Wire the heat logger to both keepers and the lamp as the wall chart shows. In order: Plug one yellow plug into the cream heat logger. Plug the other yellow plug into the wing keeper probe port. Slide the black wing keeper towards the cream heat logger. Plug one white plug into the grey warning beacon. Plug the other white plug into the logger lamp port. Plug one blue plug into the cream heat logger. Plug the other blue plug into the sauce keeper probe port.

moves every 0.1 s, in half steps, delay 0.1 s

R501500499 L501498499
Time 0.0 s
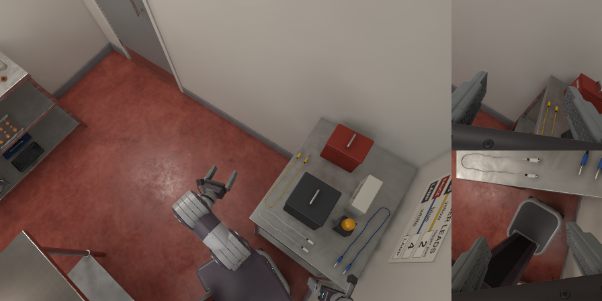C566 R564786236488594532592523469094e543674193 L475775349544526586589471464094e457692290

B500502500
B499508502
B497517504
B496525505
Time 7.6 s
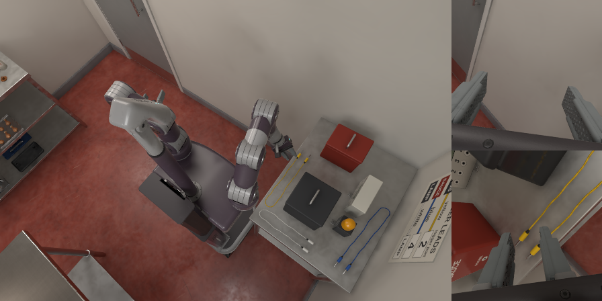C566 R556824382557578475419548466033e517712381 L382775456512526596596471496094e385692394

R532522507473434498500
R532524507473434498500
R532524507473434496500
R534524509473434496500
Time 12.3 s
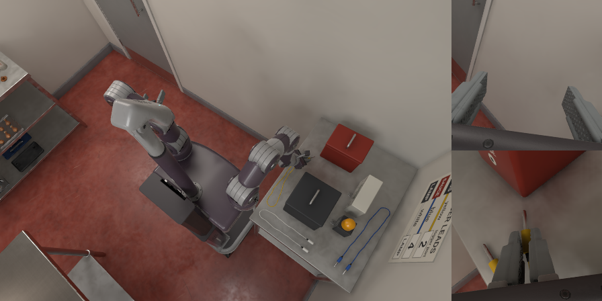C566 R582852391568568527537500407013e537745369 L382775456512526596596471496094e385692394

R503470500e489474489
R500486500e492488494
hold
hold
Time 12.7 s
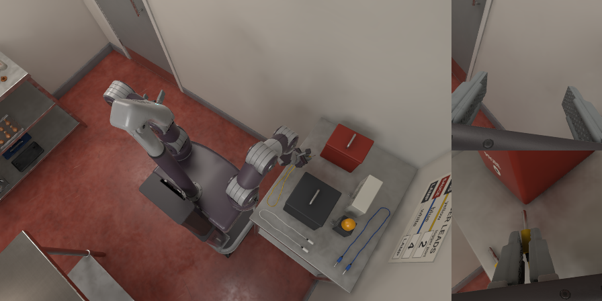C566 R582848391568568527537500407013e535741367 L382775456512526596596471496094e384692394

hold
R506478492500502500500
R516456485500504500500
R530436473501512501500
R543428461501522501500
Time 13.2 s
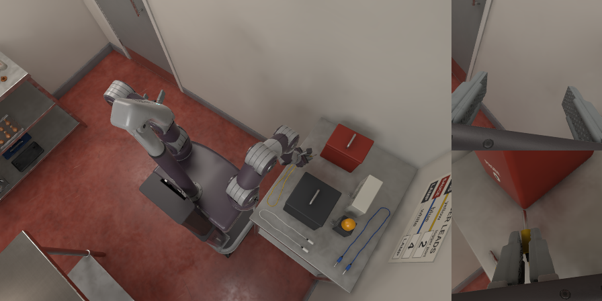C566 R583844390568568526536500407013e536737366 L382775456512526596596471496094e384691394

R555434451504534501500
R561450445504542501500
R561474442506548500500
R562492441506552500500
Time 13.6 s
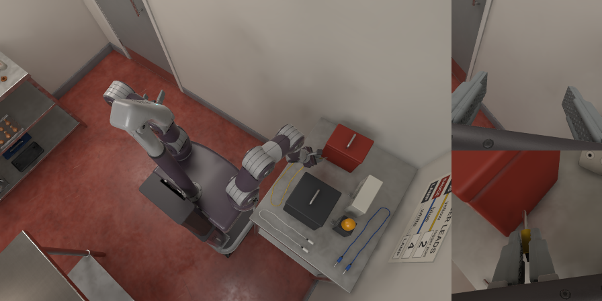C566 R594831380571569514516503401013e538726360 L382775456512526596596471496094e384692394

R562508441506554500500
R560518441506554500500
R557528441506552497500
R555534442506550497500
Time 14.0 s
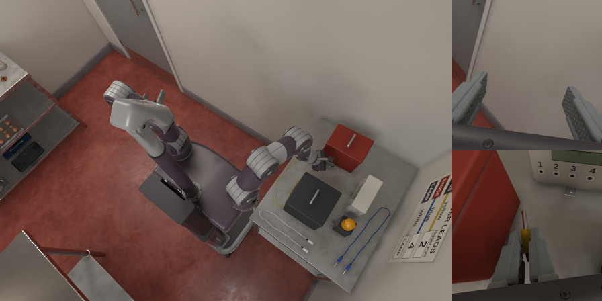C566 R608833367571569488475509404013e547730359 L382775456512526596596471496094e384691394

R557536444506546497500
R557536447506542497500
R551534452503532497500
R545530461503520497500
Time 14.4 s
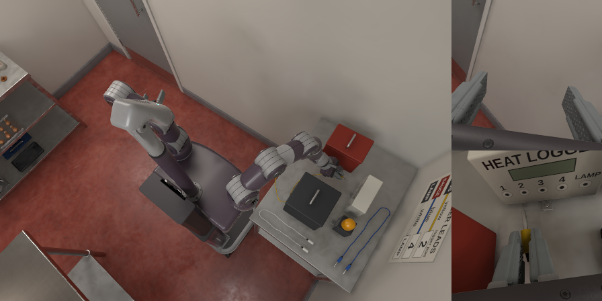C566 R618840357566569470449512415013e553739358 L382775456512526596596471496094e384691394

R535524470501510499500
R527520479
R514510489
R504502496
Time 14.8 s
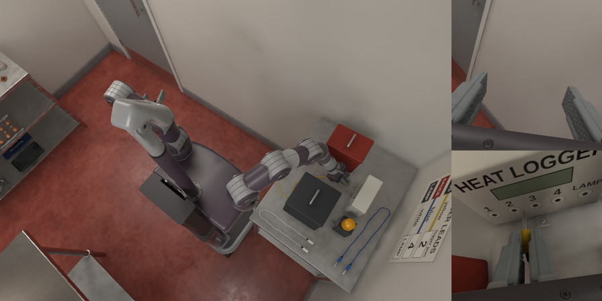C566 R626845351563569465441513420013e558747355 L383774456512526596596471496094e384691394

hold
hold
hold
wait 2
R504504504500502497500
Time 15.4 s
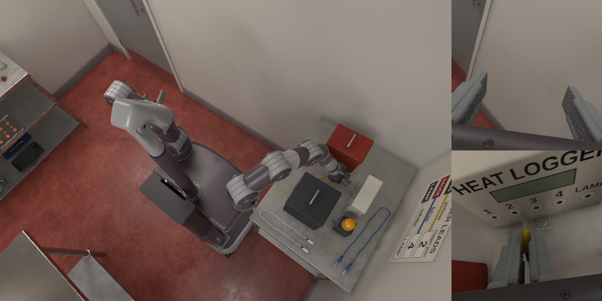C566 R627846350563569465441513420013e558747354 L383774456512526596596471496094e384691394

R508510509
R511514511
R513512513
R511510509
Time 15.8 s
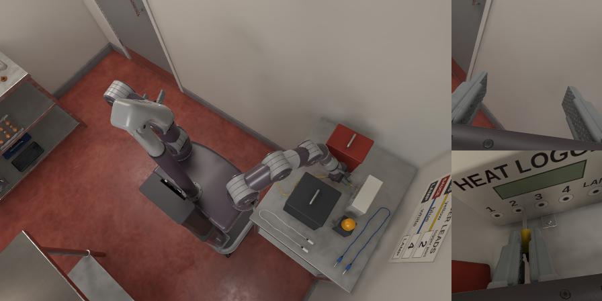C566 R629848352564568464440514421013e559751355 L383774456512526596596471496094e384691394

R508506503
R507502499
R507498496501502499500
R507498493
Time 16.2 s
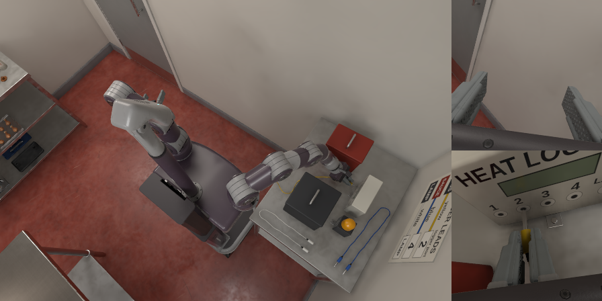C566 R631850353564568464440514421013e559754355 L383774456512526596596471496094e384691394

R507498490
R511498489
R516496487500500500500
R517498486
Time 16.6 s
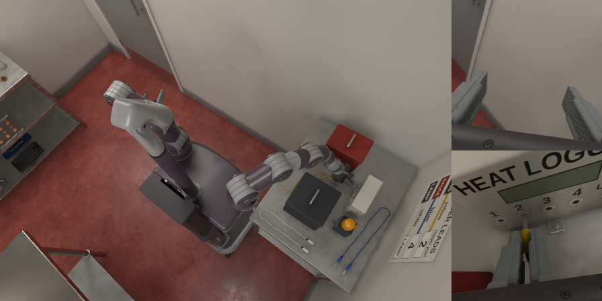C566 R633850351563568464440515421013e560754354 L382775456512526596596471496094e384691394

R517498486
R520498483
R521498482
R524496482
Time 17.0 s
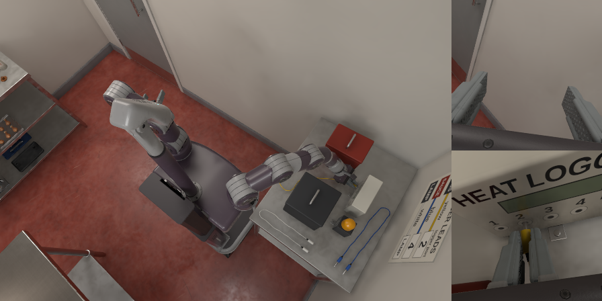C566 R635850350563569465440514421013e561755352 L382775456512526596596471496094e384691394

R527496479
R526496480
hold
hold
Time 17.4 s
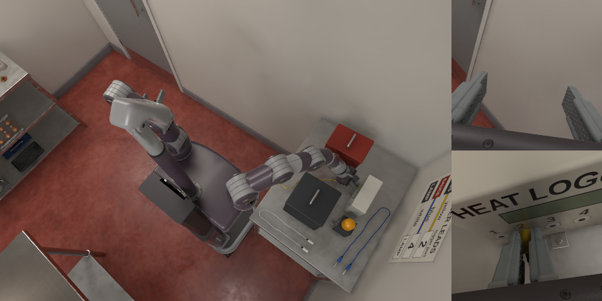C566 R638850348563570465440514421013e562756351 L382775456512526596596471496094e384691394

hold
R506496494
R501498499
R499498499
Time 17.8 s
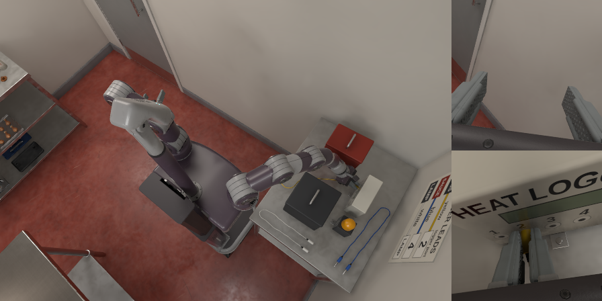C566 R638850348563569465440514421013e562756351 L382775456512526596596471496094e384691394

R497498500
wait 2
R499498499
R500498497500500500510
hold
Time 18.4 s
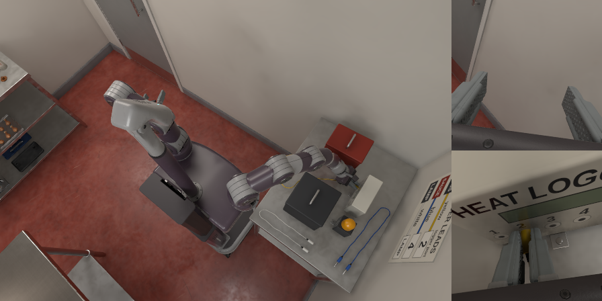C566 R638850348563568464440514421013e562756352 L383774456512526596596471496094e384691394

hold
hold
R499496499
R493490501
R487480504
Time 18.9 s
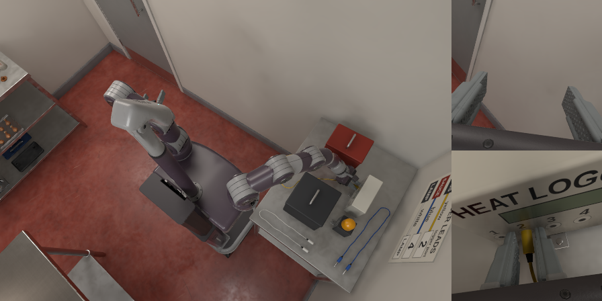C566 R638850348563569464440514421023e562756351 L383774456512526596596471496094e384691394

R479468510
R472458514500500500503
R467458518499498501500
R465464524499496501500
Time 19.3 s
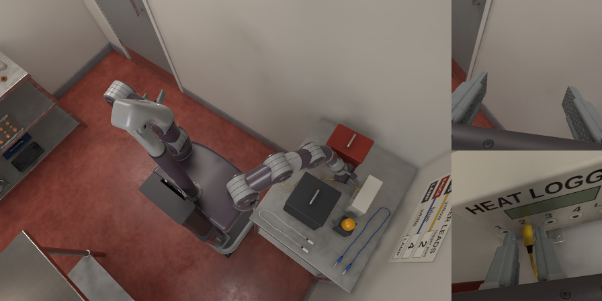C566 R634844350564568464440515421026e560749353 L383774456512526596596471496094e384692394

R449476539500490503500
R429486556499482504504
R415494567497476506500
R411500572496472507500
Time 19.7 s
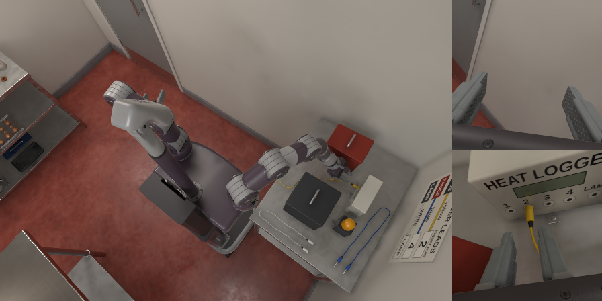C566 R621839360566569470448513415030e552738360 L383774456512526596596471496094e384691394

R412504570496468507500
R412504570496466507504
R413504569494464508500
R413506569494464508500
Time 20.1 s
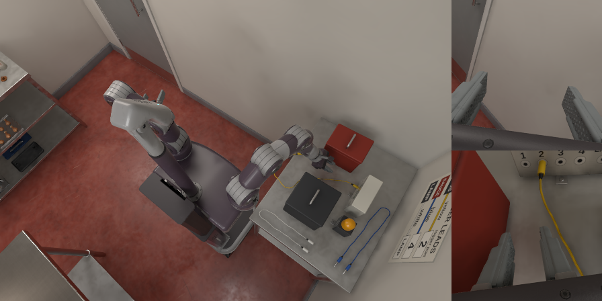C566 R603839375568571483468508406034e542734367 L382775456512526596596471496094e384691394

R413506572494464508500
R413506572494466506500
R415508567494470506500
R421512562496474504500
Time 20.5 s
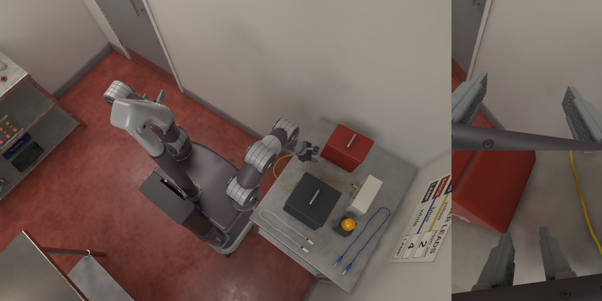C566 R585841390568574496492503400034e531733375 L382775456512526596596471496094e384691394

R432516553497480503500
R445522544497486503500
R465526530
R480528514
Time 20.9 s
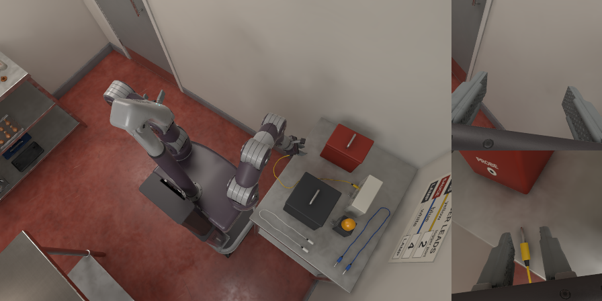C566 R572844400566575502504500400034e523736381 L382775456512526596596471496094e384691394

R493518504501498501500
hold
R500500497
hold
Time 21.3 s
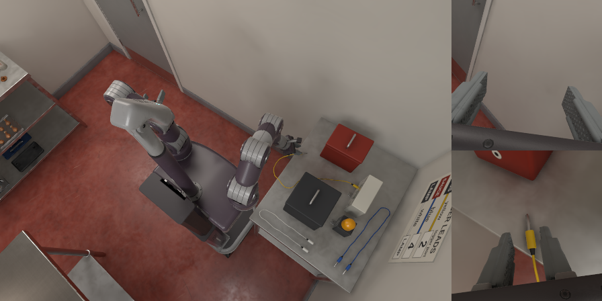C566 R570848402566575503505500400034e523738381 L382775456512526596596471496094e384691394

hold
hold
R504512499
R508524497
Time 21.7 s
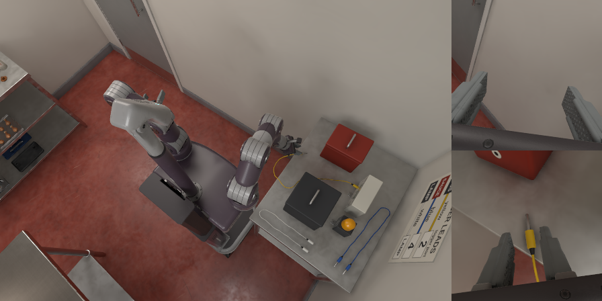C566 R570848402566575503505500400034e523739381 L382775456512526596596471496094e384691394

R511534497
R511534497
R507532499
R504526499501502501500
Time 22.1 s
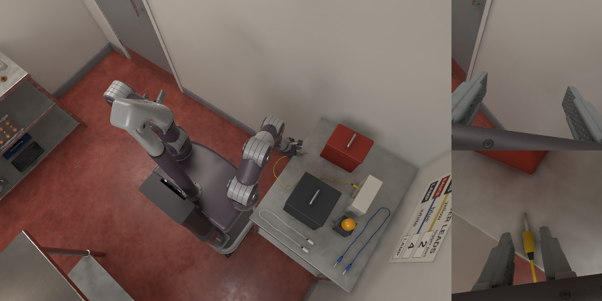C566 R573856401566575503505500400034e525746382 L382775456512526596596471496094e384691394

R501518499
R500512497500500500500
R500508497
hold
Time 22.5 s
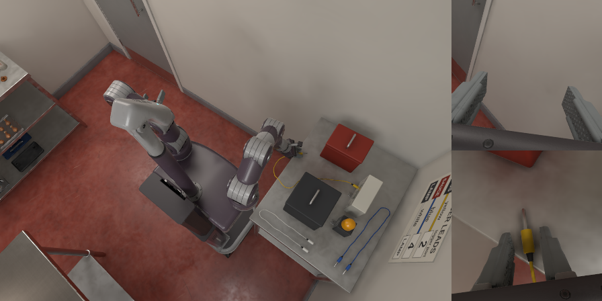C566 R573859401566575502504500400033e525749382 L382775456512526596596471496094e384691394

hold
hold
R501500499500500500467
hold
hold
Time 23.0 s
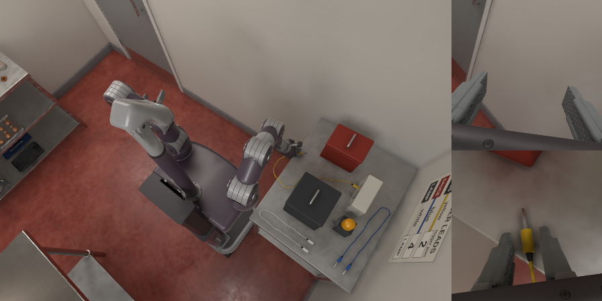C566 R573859401566575503504500400031e525750382 L382775456512526596596471496094e384692394

R500500497
R500496497
R500488497
R501476499
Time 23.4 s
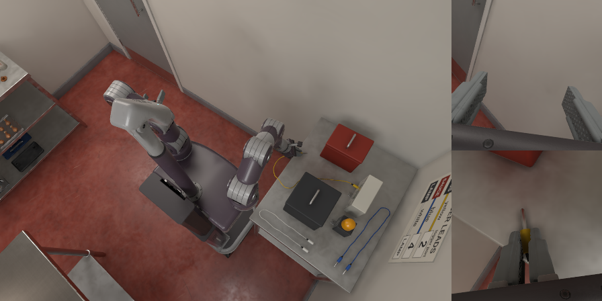C566 R573858401566575503504500400012e525749382 L382775456512526596596471496094e384691394

R500466497e504466504 Le501500499
R501462499
R501462499
R501470499
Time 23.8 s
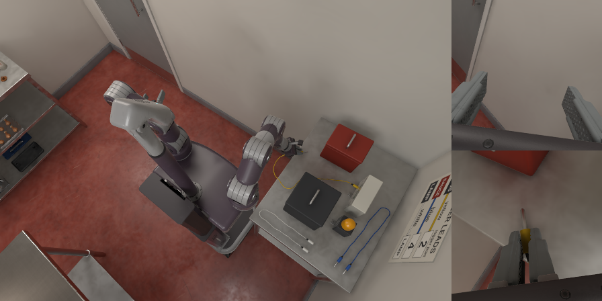C566 R573852401566575503504500400012e525741382 L382775456512526596596471496094e385692394

hold
R500496497
hold
hold
R490484484500502500500
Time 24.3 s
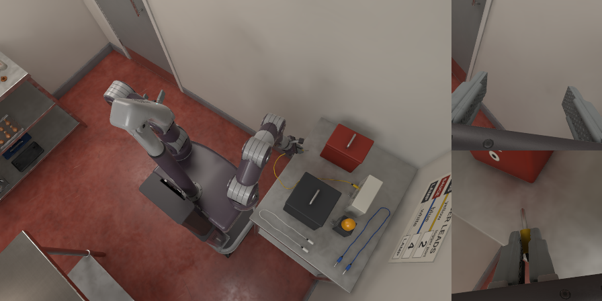C566 R573849401566575503504500400012e525740382 L382775456512526596596471496094e385692394

R479470467500506500500
R464468440500514500500
R449476418499524499500
R441482406500532497500
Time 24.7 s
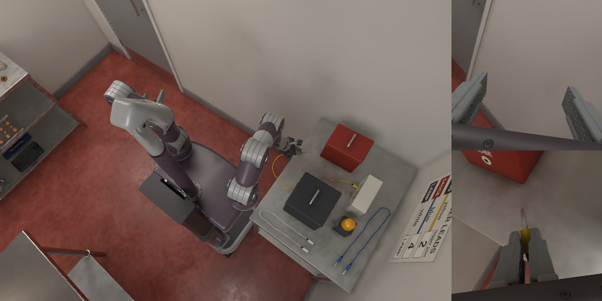C566 R569845395566575500500500400012e523734380 L382775456512526596596471496094e385692394

R441486404499536496500
R441490404497538497500
R441492404497540497500
R438492404497540497500
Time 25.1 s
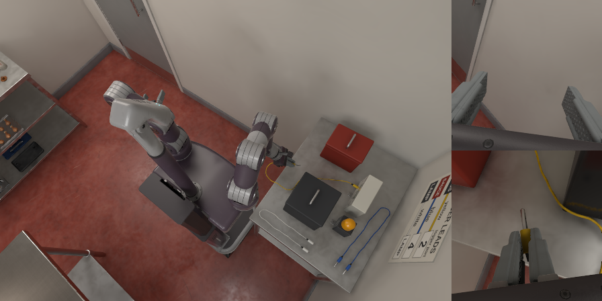C566 R555841374565574483473501404012e514730379 L382775456512526596596471496094e385692394

R438492404497540497500
R442496402499536499500
R448500405499532499500
R461508412497524500500
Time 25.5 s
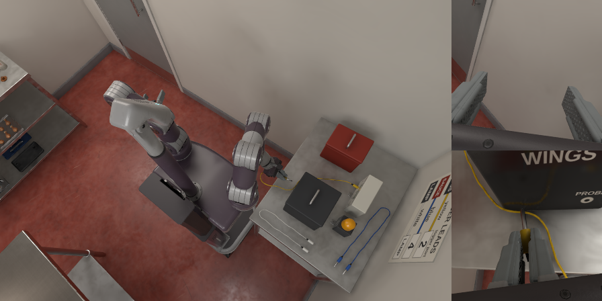C566 R544840357560573468452501412012e510730379 L382775456512526596596471496094e385692394

R475516424497518500500
R493522445
R507522465
R509514483
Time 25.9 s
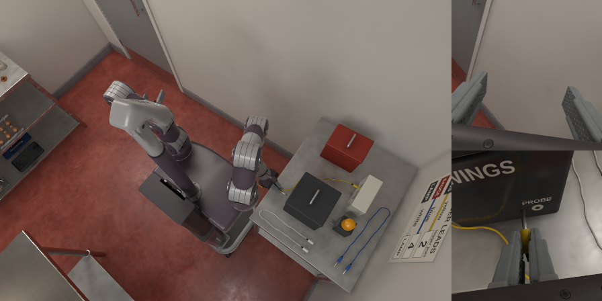C566 R539844341556572459441500419012e510736377 L382775456512526596596471496094e385692394

hold
hold
hold
R497508494503500503500
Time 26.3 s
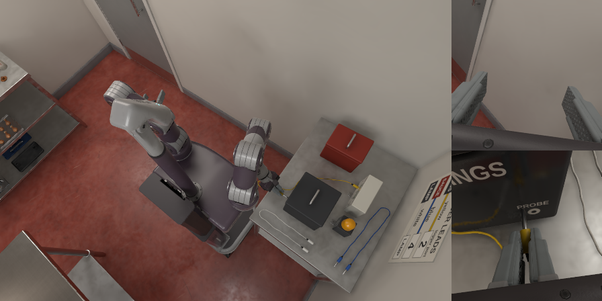C566 R539845340556572459441500419012e511736376 L382775456512526596596471496094e385692394

R493518490504502504500
R490522487504502507500
R492520489
R496516490503500503500
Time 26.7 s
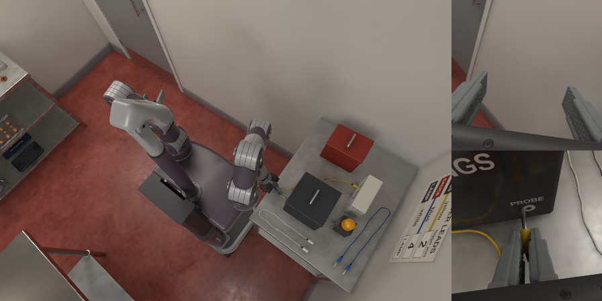C566 R538848339554574460440500420012e511738375 L382775456512526596596471496094e385692394

R499510490
R503504492
R506502494
R509500494
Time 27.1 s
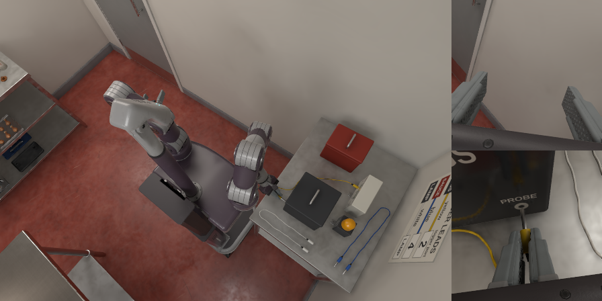C566 R538851337553575461440500420012e512740374 L382775456512526596596471496094e385692394

R511500492
R511500492
R510500490
R510498490
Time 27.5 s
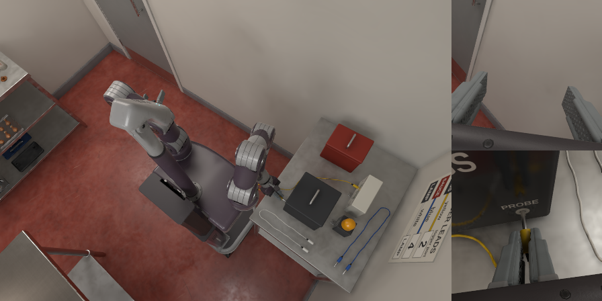C566 R540851336553575461440500420012e515741372 L382775456512526596596471496094e385692394

R510498490
R509498492
R509498492
R510500490
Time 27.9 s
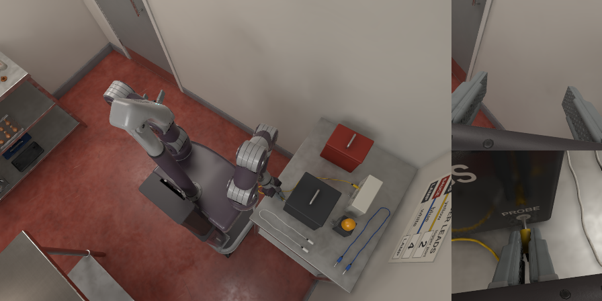C566 R541851335552576461440500420012e517740371 L382775456512526596596471496094e385692394

R509500492
R507498493
R507498493
hold
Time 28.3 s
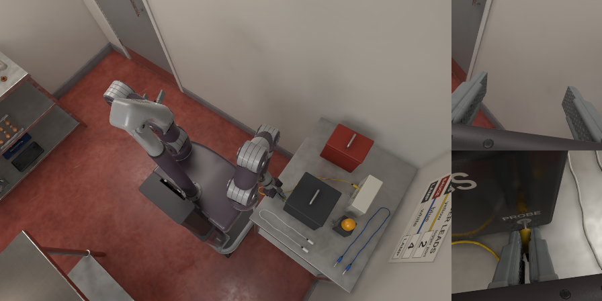C566 R542851334552576461440500420012e519740369 L382775456512526596596471496094e385692394

R509500492
R510500490
R510500490
R511500489
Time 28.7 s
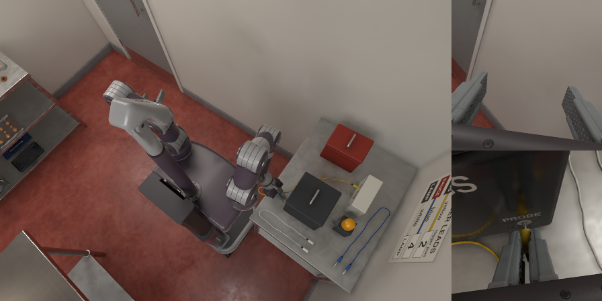C566 R543851334552576461440500420012e520740369 L382775456512526596596471496094e385691394

R513500487
R516500487
R514500489
R511500489
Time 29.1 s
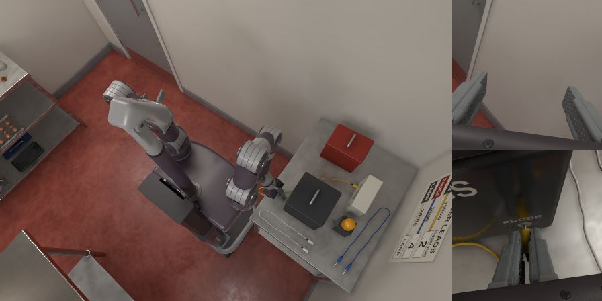C566 R544851333552576461440500420012e522740368 L382775456512526596596471496094e385691394

R510500490
R510500490
R509500492
R509500492
